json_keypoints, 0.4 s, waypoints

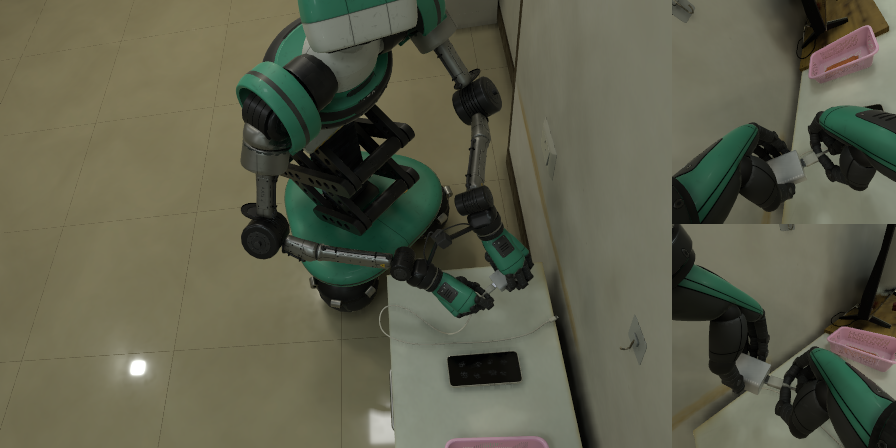R 605 -107 143, 30 63 -72, 95 -29 14, 0, tips 18 41 103, 19 52 107, 7 45 62, -10 43 56, -22 42 51. L 615 -65 182, 1 7 -100, -98 18 1, 35, tips 9 -21 124, 21 -70 126, 4 -72 125, -13 -74 122, -28 -67 109. Camera 946 -612 1410, -50 27 -82, 69 70 -19
{"right": {"points": [568.8, -182.5, 229.2, 595.1, -104.2, 141.6, 614.0, -110.1, 144.3], "thumb": [17.6, 41.2, 103.3], "index": [19.2, 51.7, 107.3], "middle": [6.5, 45.1, 62.5], "ring": [-10.2, 42.5, 56.2], "little": [-21.8, 41.6, 51.0]}, "left": {"points": [613.7, -72.9, 302.1, 587.4, -59.5, 182.6, 641.8, -69.5, 182.2], "thumb": [9.1, -21.1, 123.6], "index": [21.3, -70.3, 125.6], "middle": [3.9, -72.5, 125.2], "ring": [-12.9, -74.2, 121.6], "little": [-27.6, -67.3, 109.1]}}

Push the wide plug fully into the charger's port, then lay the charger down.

{"right": {"points": [567.7, -171.0, 234.1, 595.4, -92.5, 147.1, 614.2, -98.9, 149.6], "thumb": [19.9, 55.7, 94.7], "index": [22.8, 35.4, 95.7], "middle": [6.5, 44.4, 63.2], "ring": [-10.3, 42.8, 56.1], "little": [-21.4, 41.4, 51.2]}, "left": {"points": [610.4, -78.7, 299.7, 590.9, -67.5, 180.1, 630.5, -75.1, 179.8], "thumb": [20.7, -67.2, 102.6], "index": [20.4, -43.7, 116.6], "middle": [4.7, -58.6, 120.9], "ring": [-12.8, -67.5, 120.6], "little": [-27.5, -67.5, 109.0]}}
